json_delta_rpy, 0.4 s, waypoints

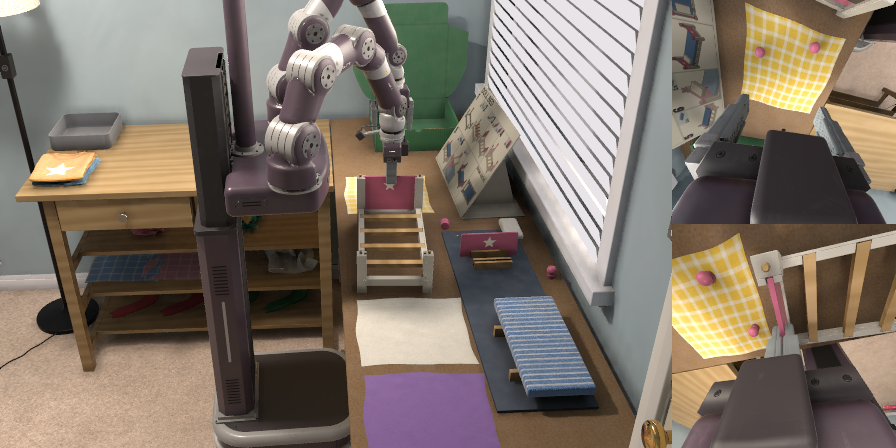R 339 119 904, 0 1 -100, -10 -99 -1, 5. L 362 287 993, 0 -1 -100, -100 -1 0, 94. Base. Camera 50 -1794 1876, 6 86 -50, 100 -8 -2

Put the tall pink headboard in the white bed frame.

{"right": {"position": {"x": 0.6, "y": -0.3, "z": -3.6}, "rotation": {"roll": 0.0, "pitch": 0.2, "yaw": -0.1}, "grip": 0.00}, "left": {"position": {"x": 0.1, "y": 0.0, "z": 0.0}, "rotation": {"roll": 0.1, "pitch": 0.0, "yaw": 0.0}}}
